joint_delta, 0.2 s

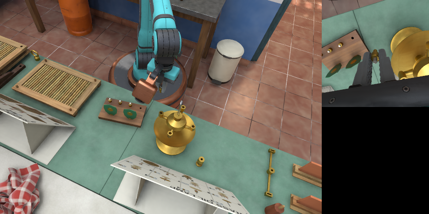R joints -28 -6 105 0 81 33, 534 248 209, 0 0 -100, 10 100 0, 13. Camera 1095 395 890, -56 -14 -81, -34 94 8

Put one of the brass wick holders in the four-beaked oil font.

R455535419500546455487
